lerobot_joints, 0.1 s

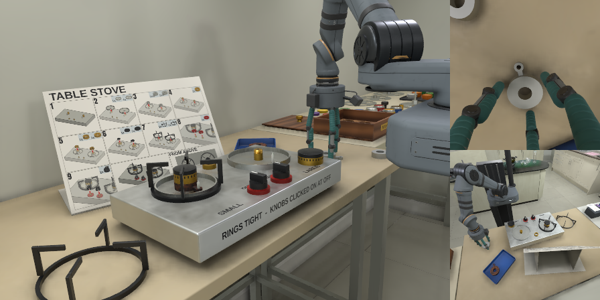R joints -9 50 41 116 -6 26 -98, 470 -197 23, 0 1 -100, -76 65 0, 72. Torso joints 800. Camera -94 811 356, 68 -69 -27, -72 -69 -5
{"j1.pos": -8.8, "j2.pos": 50.0, "j3.pos": 41.2, "j4.pos": 116.3, "j5.pos": -5.8, "j6.pos": 26.2, "j7.pos": -98.0, "grip.pos": 56, "t1.pos": 800.2}

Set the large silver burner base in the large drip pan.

{"j1.pos": -9.4, "j2.pos": 50.5, "j3.pos": 42.4, "j4.pos": 116.3, "j5.pos": -6.2, "j6.pos": 24.3, "j7.pos": -96.6, "grip.pos": 25, "t1.pos": 800.2}
